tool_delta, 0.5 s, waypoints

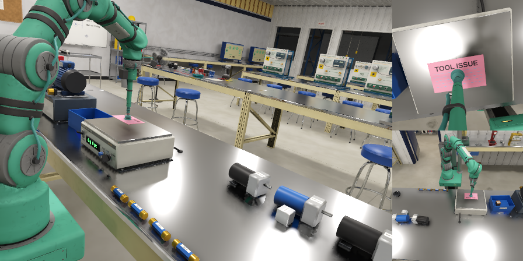R -234 319 1114, 0 100 0, 69 0 -73, 0. Camera 459, 4 28 96, 99 -13 0

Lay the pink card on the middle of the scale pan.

R500502500500500500500
